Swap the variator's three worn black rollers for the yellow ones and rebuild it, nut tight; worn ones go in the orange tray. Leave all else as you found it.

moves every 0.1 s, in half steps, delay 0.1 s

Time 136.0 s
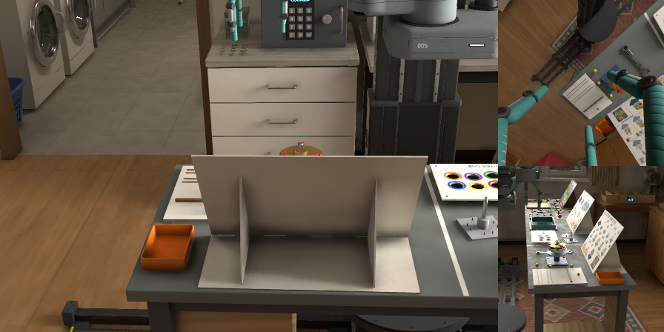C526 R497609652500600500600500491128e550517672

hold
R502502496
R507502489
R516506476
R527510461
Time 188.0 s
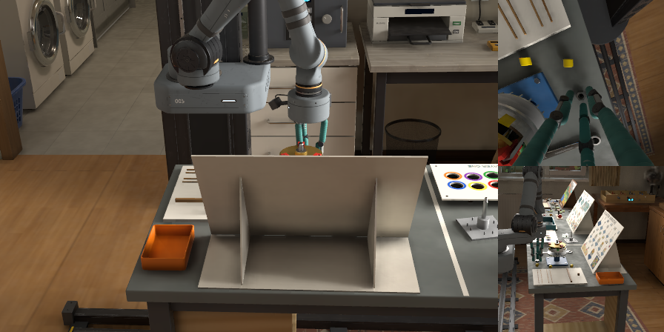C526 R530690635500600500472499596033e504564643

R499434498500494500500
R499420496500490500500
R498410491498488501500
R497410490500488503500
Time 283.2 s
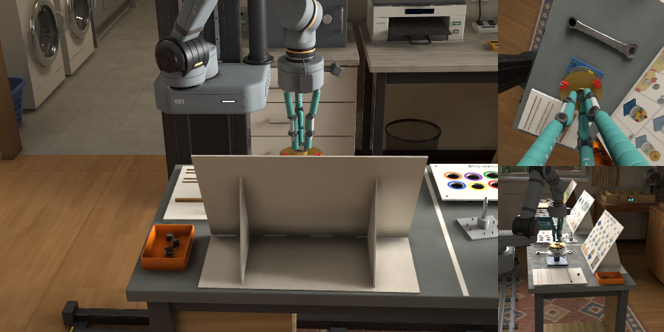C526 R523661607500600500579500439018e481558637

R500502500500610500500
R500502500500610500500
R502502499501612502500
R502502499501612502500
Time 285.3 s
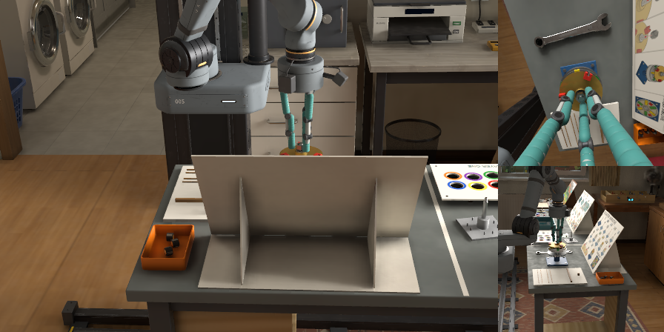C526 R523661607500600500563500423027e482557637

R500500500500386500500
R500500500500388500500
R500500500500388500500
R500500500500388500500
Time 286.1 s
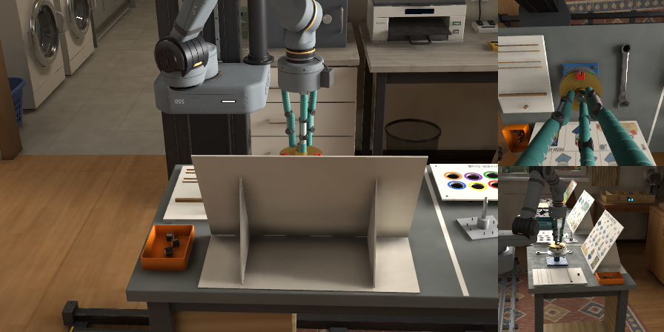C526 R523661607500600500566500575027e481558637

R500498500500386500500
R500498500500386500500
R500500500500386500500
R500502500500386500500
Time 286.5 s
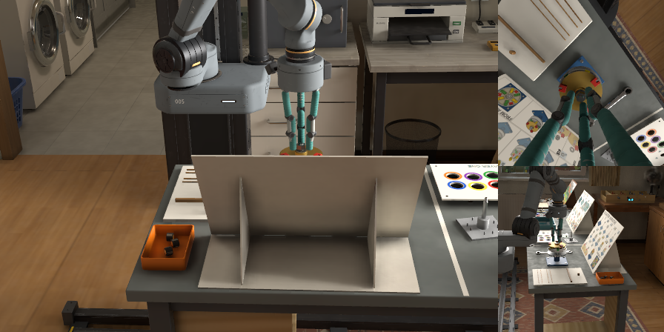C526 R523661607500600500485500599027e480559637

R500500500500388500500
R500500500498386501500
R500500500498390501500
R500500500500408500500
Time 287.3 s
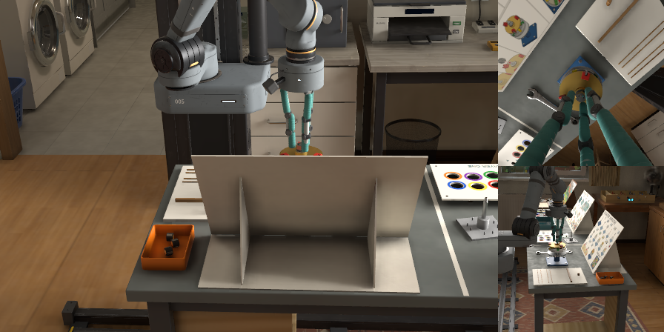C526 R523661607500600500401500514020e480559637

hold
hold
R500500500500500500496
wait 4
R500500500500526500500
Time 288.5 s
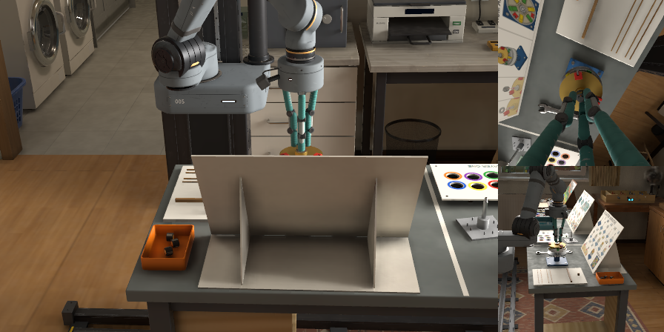C526 R523661607500600500419500559018e480559637

R500500500500612500500e496504498
R500500500500614500500
R500500500500614500500
R500500500500614500500
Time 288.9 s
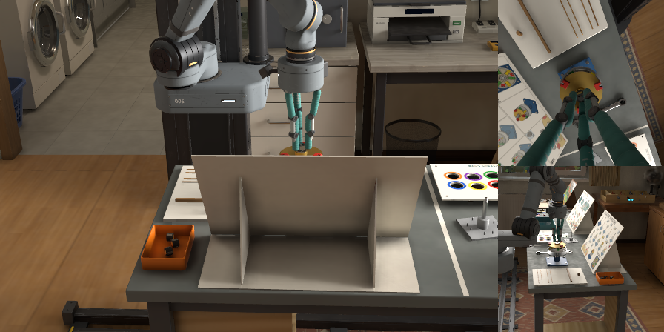C526 R523661607500600500503500600018e481559637

R500500500502614499500
R500500500502614499500
R500500500500614500500
R500500500500612500500
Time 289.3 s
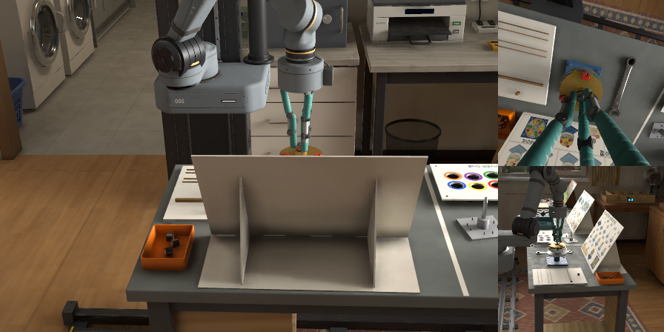C526 R523661607500600500578500562018e481559637

R500500500500612500500
R500500500500614500500
R500500500500614500500
R500500500500614500500
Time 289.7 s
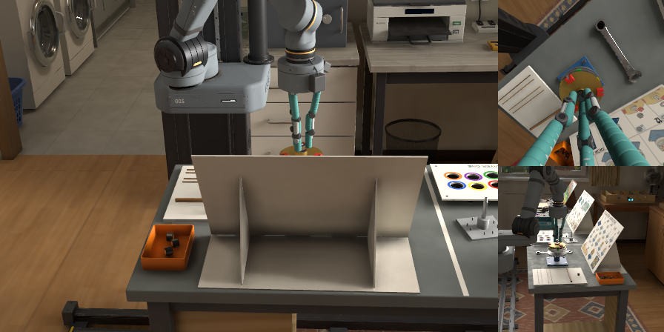C526 R523661607500600500600500492018e481558637

R500500500500614500500
R500500500500614500500
R500500500500614500500
R502500499500612500500
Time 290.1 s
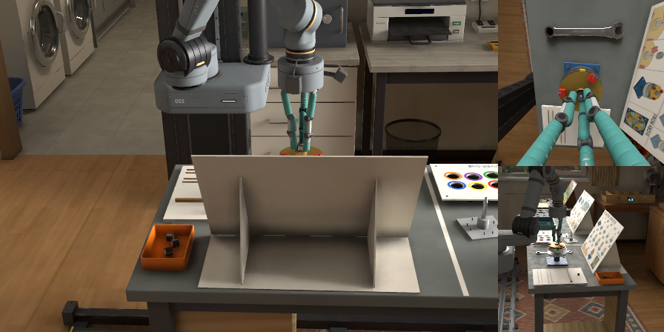C526 R523662607500600500550500413018e482557637

R502500499500614500500
R500500500500614500500
R500500500500610500500
R500500500500592500500
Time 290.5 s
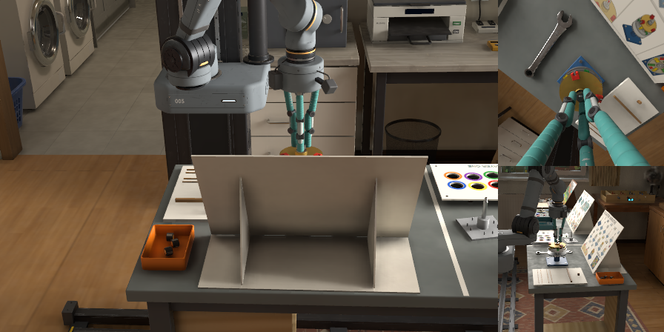C526 R523662607500600500476500403018e483557638

R500500500500568500510e496504498
R502500499500536500509
R500500500502512499500
R501500502
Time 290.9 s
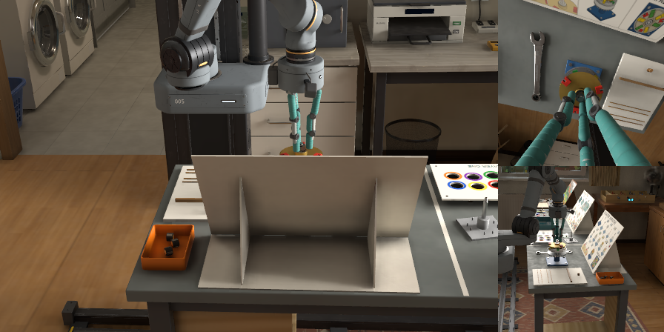C526 R523662607500600500438500421027e483557637

hold
hold
R500500500500472500500
R500500500500442500500
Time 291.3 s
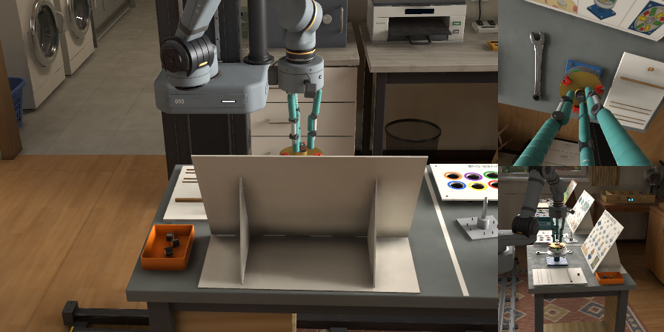C526 R523662607500600501445501417027e482557637

R500500500500416500500
R500500500499398498500
R500500500499388498500
R500500500500386500500
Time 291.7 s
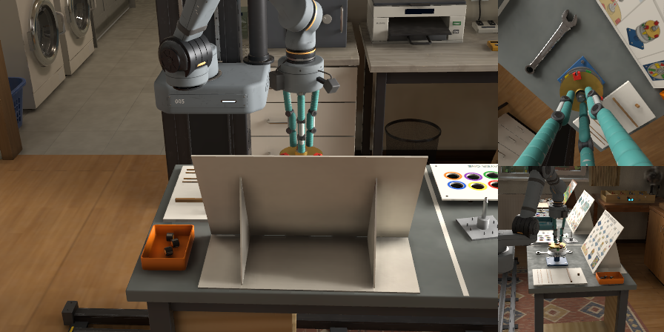C526 R523661607500600500515500401027e482558637

R499500498500388500500
R500500500500386500500
R500500500500386500500
R500500500500388500500
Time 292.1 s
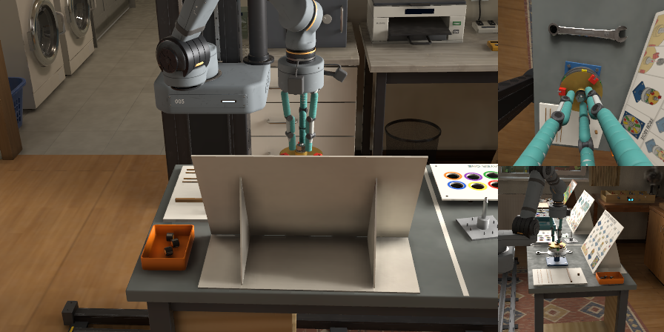C526 R523662607500600500579500438027e482558637

R500500500500386500500
R500500500500388500500
R500500500500386500500
R500500500500386500500
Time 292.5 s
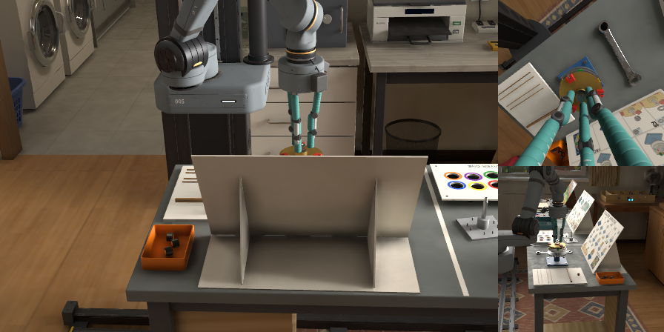C526 R523662607500600500595500531027e481558637

R500500500500388500500
R500500500500386500500
R500500500500386500500
R500500500500386500500
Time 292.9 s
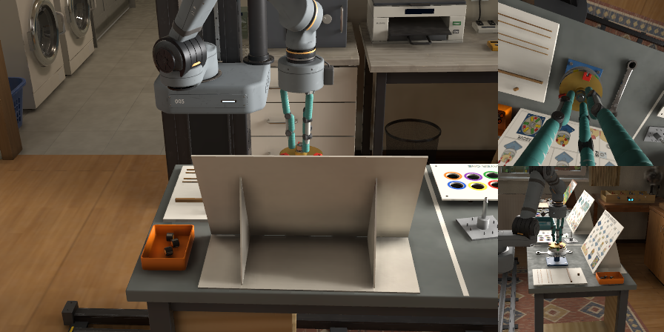C526 R523661607500600500538500592027e481559637

R500500500500388500500
R500500500500388500500
R500500500500388500500
R500500500500388500500
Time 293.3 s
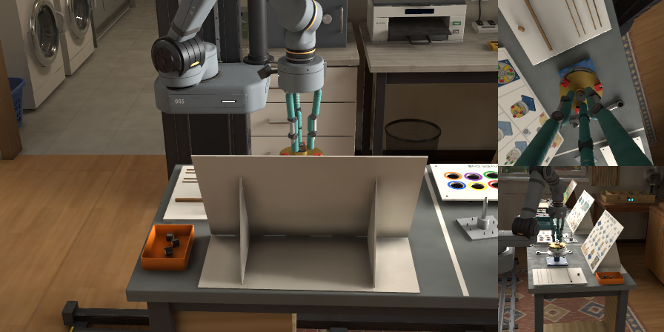C526 R523662607500600500465500594027e481559637

R500500500500386500500
R500500500500390500500
R500500500500408500500
R500500500500432500488
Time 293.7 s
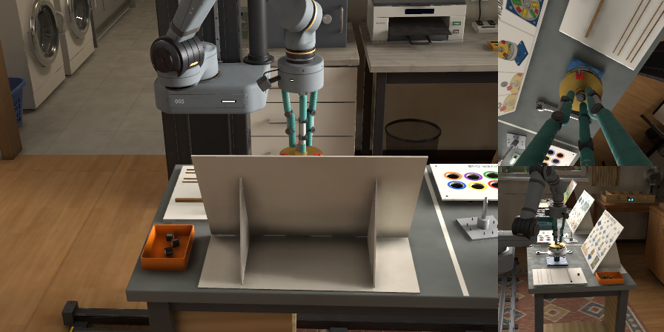C526 R523662607500600501405500531027e480559636

R500500500500462500500
hold
hold
hold
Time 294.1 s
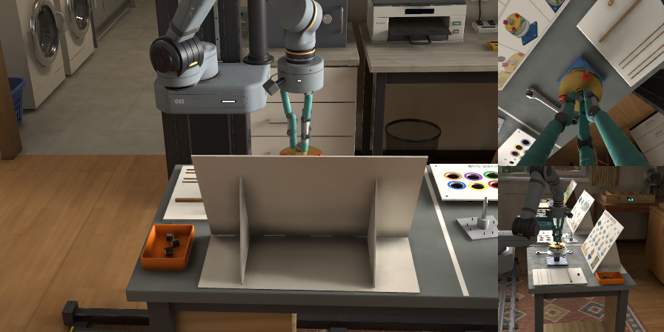C526 R523662607500600501401500514018e480559636

hold
R500500500500500500495
hold
hold
hold
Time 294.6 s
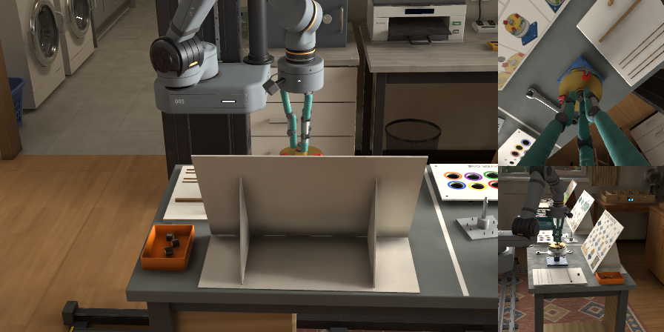C526 R523662607500600501401500514018e480559636

hold
R500500500500526500500
R500500500500556500500
R500500500500584500500
R500500500500604500500
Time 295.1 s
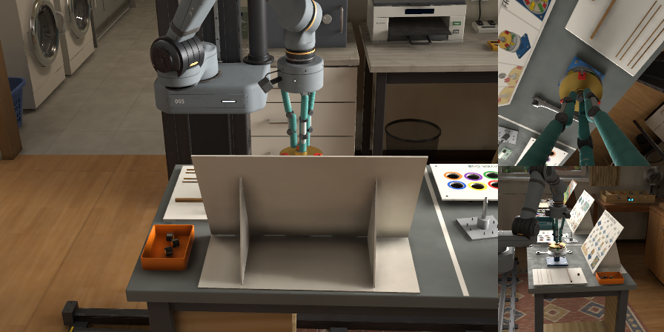C526 R523662607500600500414500550018e480559637

R500500500500610500500
R500500500500614500500
R500500500501614502500
R500500500501614502500e499504498
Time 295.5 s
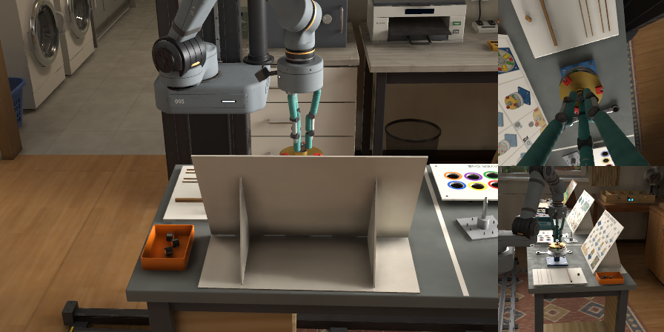C526 R523662607500600500482500598018e481559637

R500500500500612500500
R500500500500612500500
R500500500500614500500
R500500500500614500500
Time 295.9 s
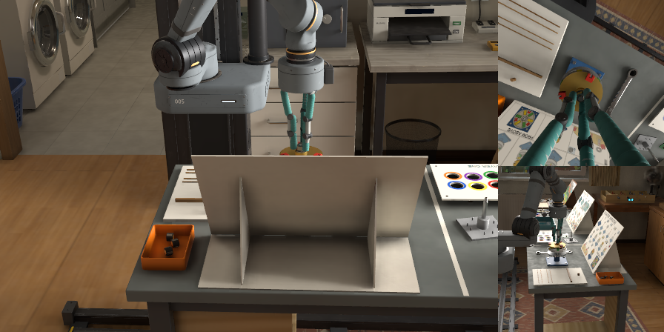C526 R523662607500600500563500578018e481559637

R500500500500612500500
R500500500500612500500
R500500500500614500500
R500500500500614500500
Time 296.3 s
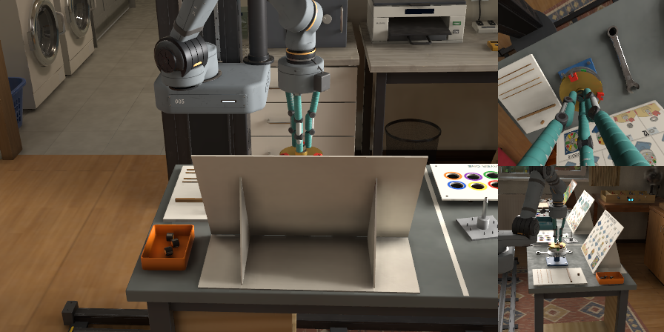C526 R523662607500600500600500503018e481558637

R500500500500614500500
R500500500500614500500
R500500500500612500500
R500500500500612500500
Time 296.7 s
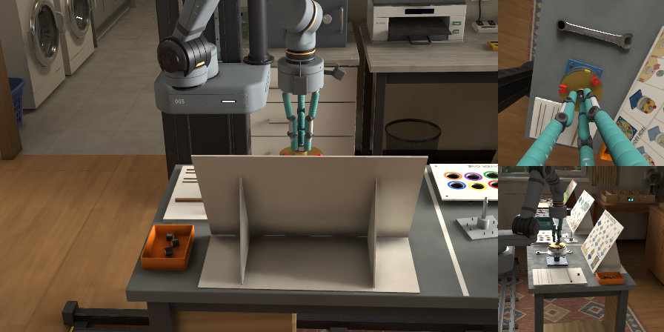C526 R523662607500600500567500426018e482558637

R500500500500614500500
R500500500500614500500e499502498
R500500500500614500500
R500500500500610500500
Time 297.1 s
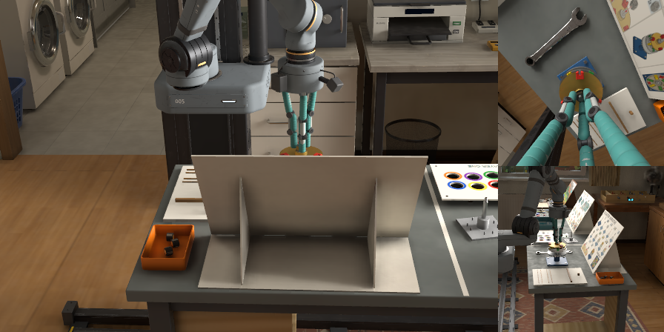C526 R523662607500600500487500401018e482558637

R500500500500592500500
R500500500500570500510
R500500500500538500509
hold
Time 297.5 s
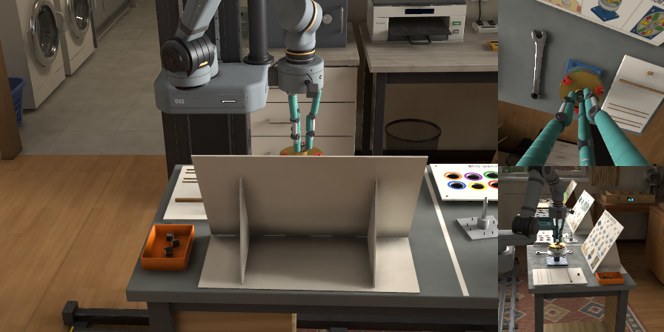C526 R523662607500600500440500420022e483557637

hold
hold
hold
R500500500500474500500
R500500500500444500500
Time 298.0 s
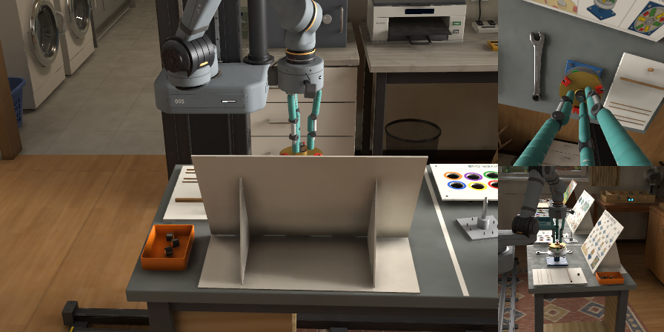C526 R523662607500600500441500420027e483557638

R500500500500416500500
R500500500500396500500
R500500500500390500500
R500500500500386500500
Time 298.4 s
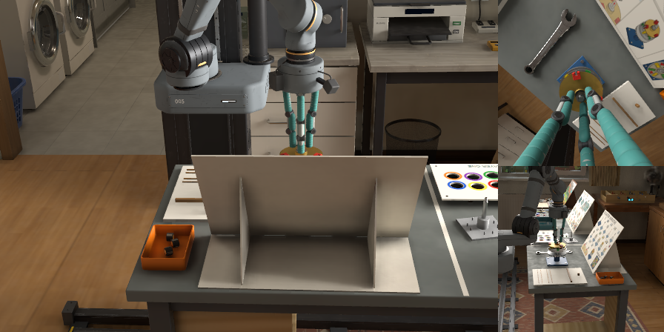C526 R523662607500600500504500400027e482557637

R500500500500386500500
R500500500500386500500
R502500499500386500500
R502500499500386500500
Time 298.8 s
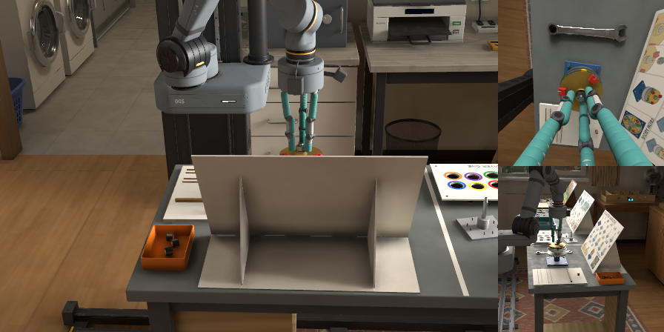C526 R523662607500600500579500438027e482558637

R500500500500386500500
R498500501500386500500
R500500500502386499500
R500500500502388499500
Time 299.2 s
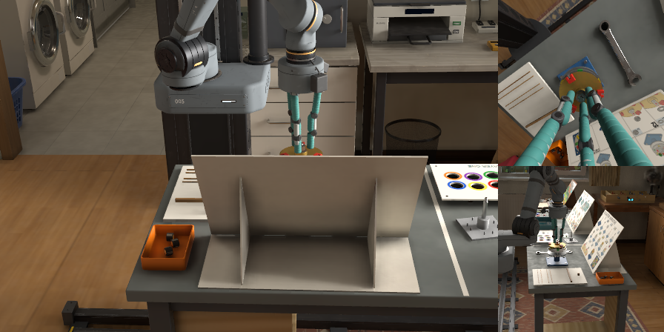C526 R523662607500600500595500531027e481558637

R500500500500388500500
R500500500500386500500
R500500500500386500500
R500500500500388500500
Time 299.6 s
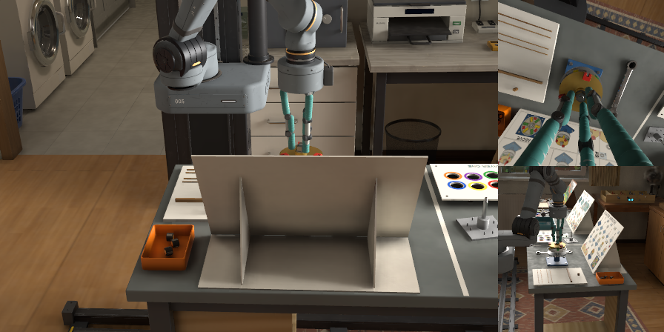C526 R523662607500600500548500588027e481559637

R500500500500386500500
R500500500500386500500
R500500500500386500500
R500500500500388500500
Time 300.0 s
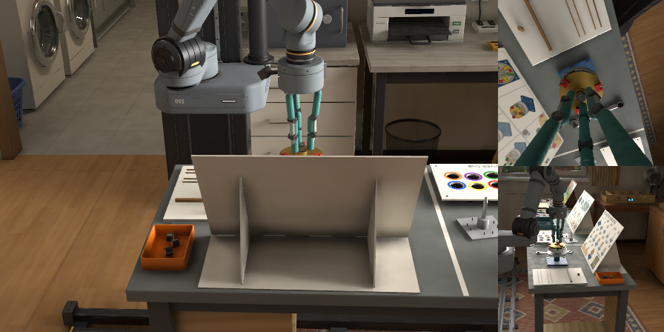C526 R523662607500600501455499589027e481559636

R500500500499388498500
R500500500499390498500
R500498500500408500500
R502500499500430500488
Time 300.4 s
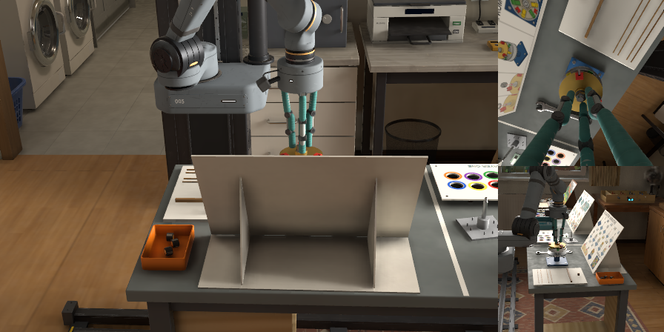C526 R523662607500600501405500530027e480559636

R502500499500462500500
hold
hold
hold
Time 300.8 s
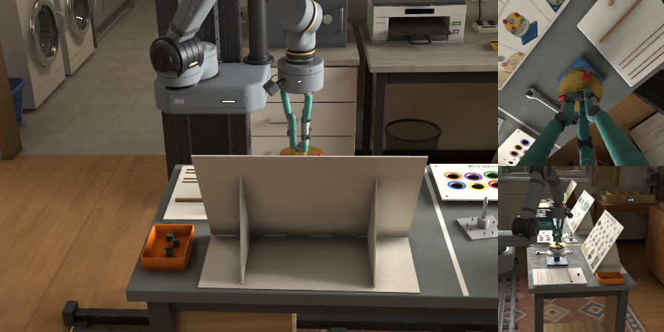C526 R523662607500600501401500514019e480559636

hold
R500500500500500500495
hold
hold
hold
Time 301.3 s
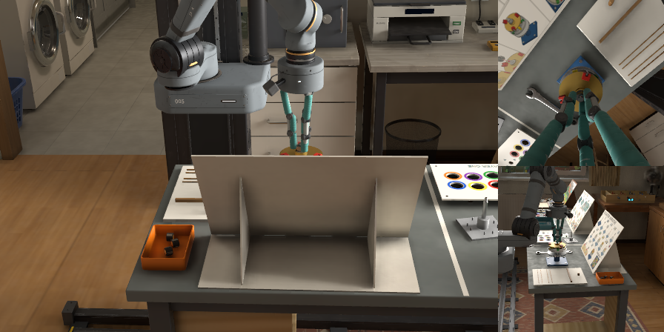C526 R523662607500600501401500514018e480559636

hold
R500500500500528500500
R500500500500558500500
R500500500500584500500
R500500500500602500500
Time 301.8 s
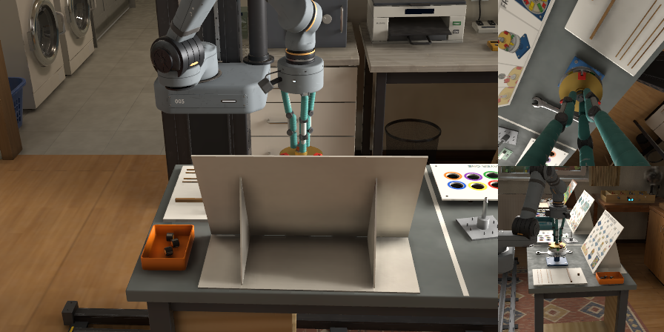C526 R523662607500600501414500551018e480559636

R500500500500610500500
R500500500500612500500e499504498
R500500500500614500500
R500500500500614500500
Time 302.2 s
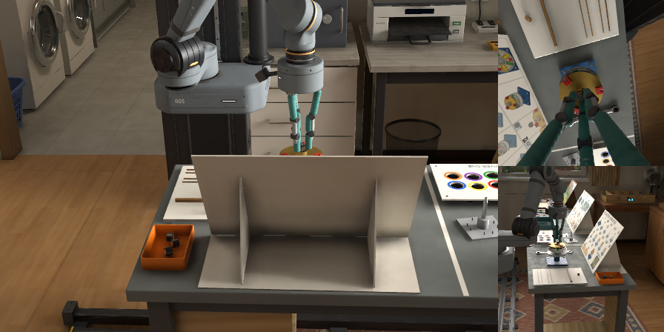C526 R523662607500600500482500598018e480559637

R502500499500612500500
R502500499500614500500
R500500500500614500500
R500500500502614499500
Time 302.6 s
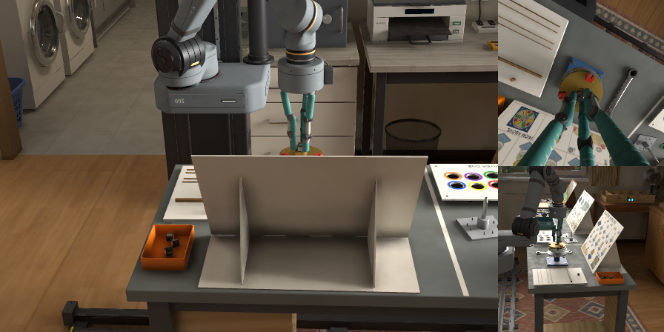C526 R523662607500600500563500578018e481559637

R500500500502614499500
R500500500500614500500
R502500499500614500500
R502500499500614500500
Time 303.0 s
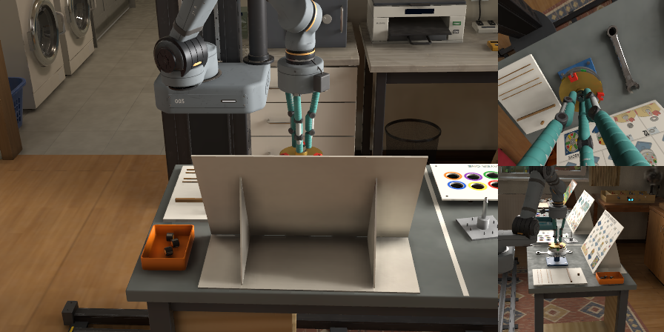C526 R523662607500600500600500503018e481558637

R500500500500614500500
R500500500500612500500
R500500500500612500500
R500500500500612500500
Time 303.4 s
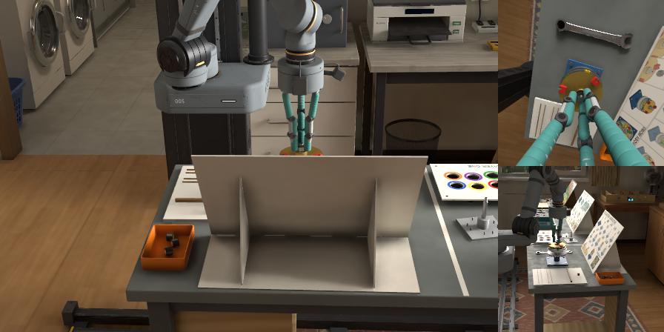C526 R523662607500600500575500433018e482558637

R500500500500614500500e499502498
R500500500500614500500
R500500500502614499500
R500500500502610499500
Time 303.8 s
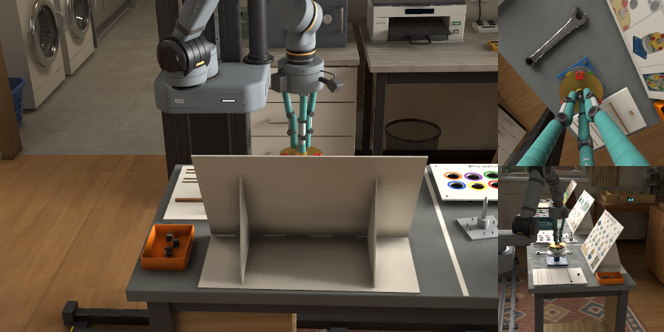C526 R523662607500600500486500401018e482558637

R500500500500590500500
R500500500500568500510
R500500500500538500509
hold
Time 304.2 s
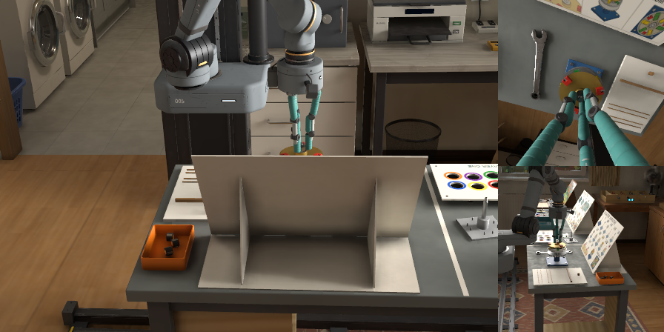C526 R523662607501600500439500421022e482557637

R500500500
hold
hold
R500500500500474500500
R500500500500446500500
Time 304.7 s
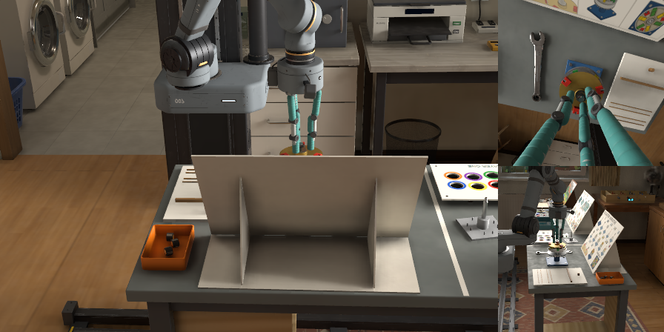C526 R523662607500600500440500420027e482557637

R500500500500420500500
R500500500500402500500
R500500500500394500500
R500500500500392500500
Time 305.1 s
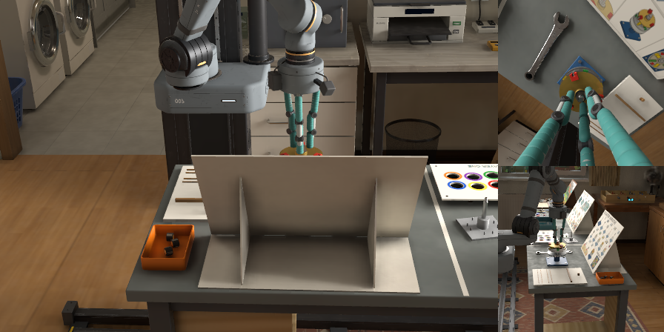C526 R523662607500600500500500400027e482558637

R500500500500390500500
R500500500500392500500
R500500500500392500500
R500500500499390498500
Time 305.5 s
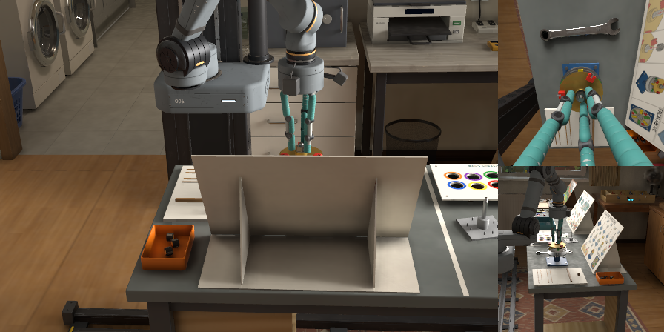C526 R523662607500600500567501426027e482558637

R500500500499390498500
R500500500500392500500
R502500499500392500500
R500500500500392500500
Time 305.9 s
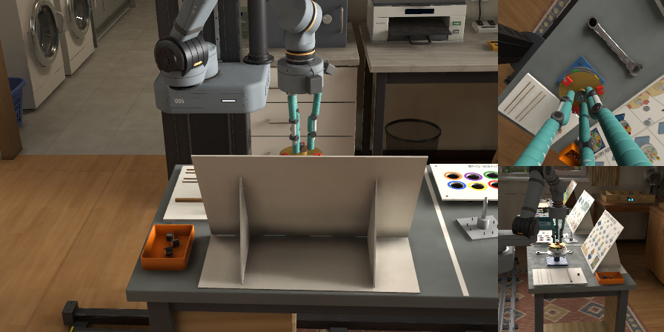C526 R523662607500600500599500510027e481558637

R500500500500392500500
R500500500500390500500
R500500500500392500500
R500500500500392500500
